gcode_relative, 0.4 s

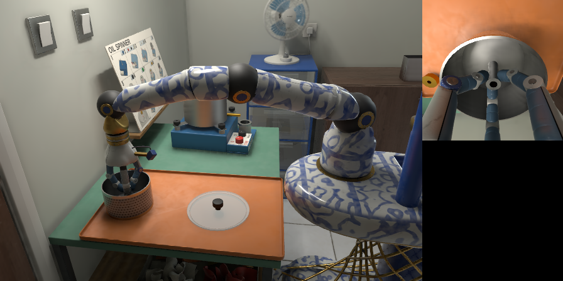R 674 160 64, 0 0 -100, 54 84 0, 15, tips 0 -15 146, 14 8 146, -13 7 146. Base. Camera 277 889 594, 18 -88 -44, -98 -18 -4

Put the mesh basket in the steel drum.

G91 G1 X-3.2 Y-13.3 Z37.2 A0.0 B0.0 C0.0 S0.0
